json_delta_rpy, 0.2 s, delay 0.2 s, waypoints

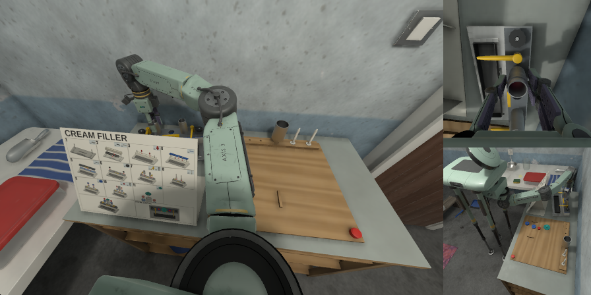R 716 416 899, 0 0 -100, 97 25 0, 41. Base. Head 11 47. Camera 234 15 1340, 67 13 -73, 19 -98 0

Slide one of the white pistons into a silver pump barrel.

{"arm": {"position": {"x": 0.1, "y": -0.1, "z": 8.1}, "rotation": {"roll": -0.2, "pitch": -0.5, "yaw": 0.0}, "grip": 0.37}, "base": {"forward": -0.2, "left": 0.4, "turn_left": -0.1}, "head": {"pan": -0.2, "tilt": -0.1}}
